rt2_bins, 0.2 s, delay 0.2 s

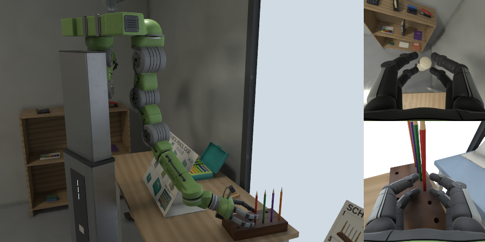R 219 -654 832, 67 -64 -38, -69 -73 0, 19, tips 18 -17 146, 18 18 146, -18 18 146, -18 -18 146. L 379 621 1322, 42 61 -67, 90 -35 25, 25, tips 18 21 147, 18 -20 147, -18 -20 147, -18 20 147. Base. Camera -743 -1280 1489, 66 71 -24, 73 -68 0

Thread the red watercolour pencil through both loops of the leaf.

0 128 128 128 128 128 128 237 128 128 128 128 128 128 128 128 128 128 128 128 128 128 128 128 128 128 204 128 128 128 128 128 128 128 128 128 128 128 128 128 128 128
